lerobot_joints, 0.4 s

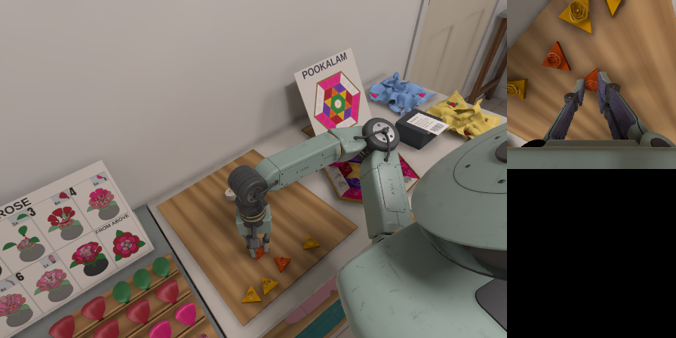R joints 36 108 -69 128 -63 95 -60, 508 188 40, 0 0 -100, 40 92 0, 21. Torso joints 462. Base. Camera 66 314 761, 69 -23 -68, -41 -90 -12
{"j1.pos": 35.7, "j2.pos": 107.7, "j3.pos": -69.0, "j4.pos": 128.4, "j5.pos": -63.1, "j6.pos": 94.5, "j7.pos": -59.6, "grip.pos": 17, "t1.pos": 461.8, "forward.pos": 0.0, "left.pos": 0.0, "turn_left.pos": 0.0}

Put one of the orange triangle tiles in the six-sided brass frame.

{"j1.pos": 37.9, "j2.pos": 109.1, "j3.pos": -63.8, "j4.pos": 125.9, "j5.pos": -58.9, "j6.pos": 98.5, "j7.pos": -61.8, "grip.pos": 0, "t1.pos": 461.8, "forward.pos": 0.0, "left.pos": 0.0, "turn_left.pos": 0.0}
